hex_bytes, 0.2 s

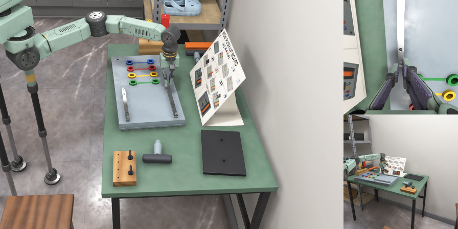R 51 1118 1578, 1 100 0, -99 1 -17, 8. Base. Camera 1197, 4 64 77, 100 -6 0

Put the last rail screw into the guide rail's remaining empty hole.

8047FD83B800800800F26800800800
